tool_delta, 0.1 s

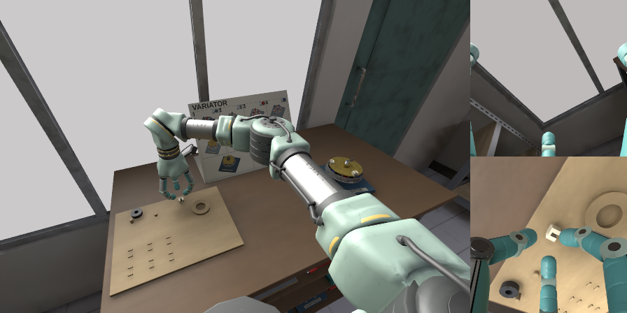R -184 487 475, 1 100 0, 42 0 -91, 28, tips 0 -22 147, 19 11 146, -19 11 147. L -523 134 42, -31 7 95, 95 5 31, 142, tips 0 82 147, 71 -41 147, -71 -41 147. Base. Head -30 36. Camera 546, 0 59 81, 100 0 0

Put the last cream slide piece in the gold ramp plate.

R501500502501500500499t500500500i500499500m499500500 L500501500500500500500 B500500500 E500500
